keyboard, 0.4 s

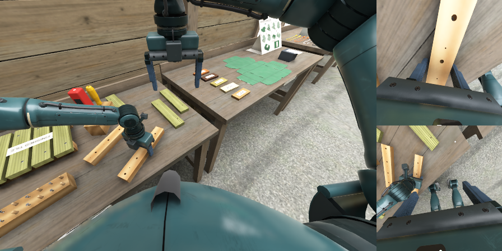R -35 185 334, 0 100 0, 99 0 12, 110. L -194 486 296, 0 100 0, 93 0 -38, 56. Base. Camera 502, 0 73 68, 100 0 0

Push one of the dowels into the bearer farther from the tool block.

L> a1 r22 s1 z9
